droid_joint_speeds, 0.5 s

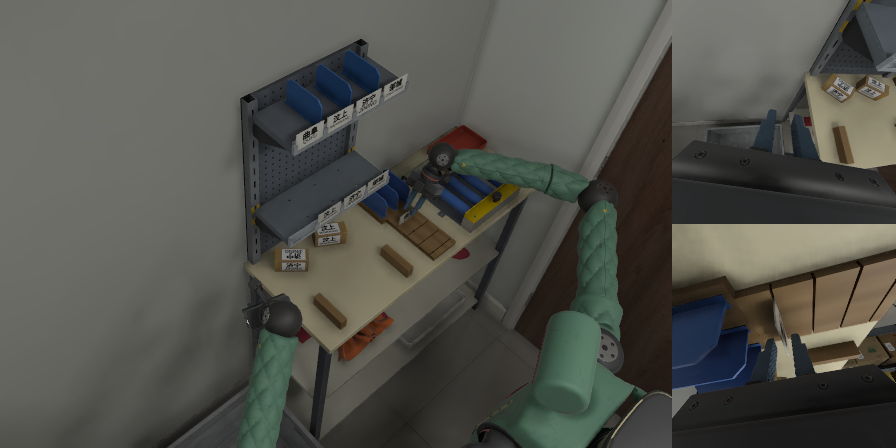R joints 104 61 -99 97 -58 74 123, 792 -327 64, 0 51 -86, -100 0 0, 22. L joints 85 69 -55 120 78 -80 -146, 732 367 248, 68 -18 -71, -26 -97 0, 22. Torso joints 460. Base. Camera 9 919 1656, 43 -48 -76, -68 -73 8

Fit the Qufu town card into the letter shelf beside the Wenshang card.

[-0.01, 0.00, 0.00, 0.00, 0.00, -0.01, 0.00, 1.00, 0.00, 0.00, 0.00, 0.00, 0.00, 0.00, 0.00, 0.80, 0.000, 0.000, 0.000, 0.000]
